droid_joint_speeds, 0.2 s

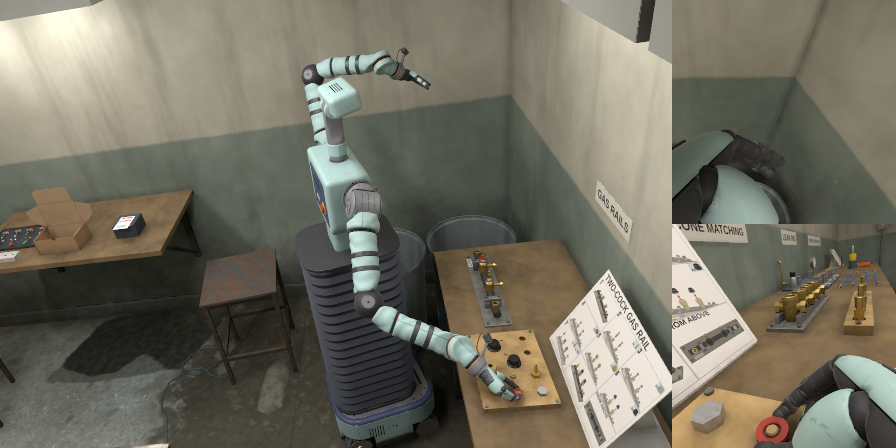R joints -21 43 20 72 -1 -27 139, 261 -748 13, 77 -19 -61, -23 -97 0, 10, tips 13 23 104, 13 55 105, 5 37 60. L joints 8 145 25 111 -82 65 -59, 425 236 598, 65 -54 -53, -41 -84 36, 81, tips 13 10 103, 18 -89 104, 3 -89 105. Torso joints 375. Base. Camera -292 -1665 1287, 12 84 -53, 96 -24 -16

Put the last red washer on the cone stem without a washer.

[-0.10, 0.07, 0.02, 0.19, 0.18, -0.15, 0.00, 1.00, 0.004, 0.005, 0.003, 0.000, -0.006, 0.001, 0.000, 0.000, -0.006, 0.00, 0.00, 0.00, 0.00, 0.00, 0.00, 0.00, 0.00, 0.000, 0.000, 0.000, 0.000, 0.000, 0.000, 0.000, 0.000, 0.000, 0.000, 0.000, 0.000, 0.00]
